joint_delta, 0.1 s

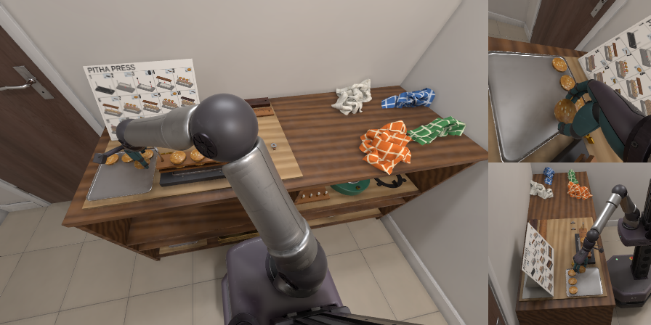R joints -41 36 9 81 -20 28 21, 495 462 57, 0 0 -100, 77 64 0, 50, tips 15 14 124, 24 79 125, 6 79 125, -10 41 61, -21 40 55. Torso joints 541. Base. Camera 15 143 599, 60 -11 -79, -17 -98 0

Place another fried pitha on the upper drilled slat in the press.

R570463547481538550422485t500505499i500498500m500498500r500500500l500500500 B500500500
